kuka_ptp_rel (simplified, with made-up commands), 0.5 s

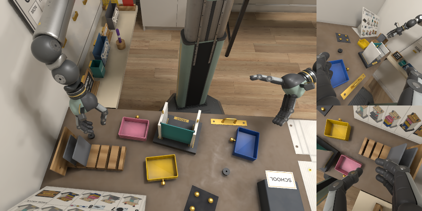R joints -47 59 39 104 -66 -13 153, 341 -552 982, 31 10 -94, 22 -97 -3, 30, tips 0 -25 145, 23 23 147, 0 23 147, -23 23 146. L joints 13 63 -57 115 -19 16 153, 379 73 1023, 21 -91 -35, -80 -37 48, 126, tips 0 94 132, 23 -93 134, 0 -93 134, -23 -93 134. Torso joints 927. Base. Camera 703 -350 1661, -51 5 -86, 16 99 -3

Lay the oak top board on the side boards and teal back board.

R: PTP_REL {A1 4.27, A2 -3.36, A3 1.36, A4 -15.08, A5 2.80, A6 -4.31, A7 -1.95}
R: GRIP(29.9)
L: PTP_REL {A1 0.03, A2 -0.04, A3 0.00, A4 -0.06, A5 -0.04, A6 0.02, A7 0.01}
